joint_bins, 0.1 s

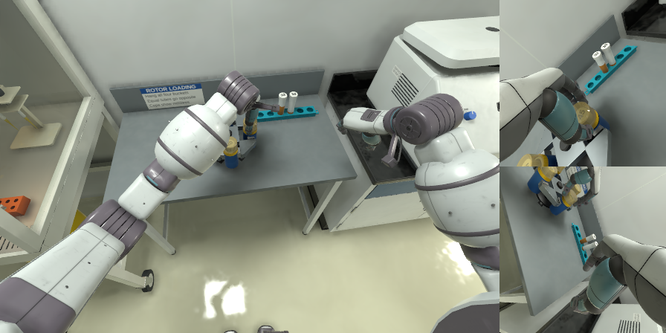R joints 17 41 1 126 38 -76 -25, 591 -361 967, 28 -32 -90, 77 64 0, 42, tips 21 16 153, 21 100 155, 8 55 93. L joints 51 14 -44 97 13 -83 35, 733 -43 907, 2 2 -100, -98 19 -1, 42, tips 22 -26 153, 34 -89 154, 9 -89 154. Torso joints 534. Base. Camera 142 -4 1500, 56 -4 -83, -6 -100 0

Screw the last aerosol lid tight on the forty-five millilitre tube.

128 128 128 128 128 128 128 90 128 128 128 128 128 128 128 128 128 133 134 126 123 159 141 90 58 128 128 128 128 128 128 128 128 128 128 128 128 128
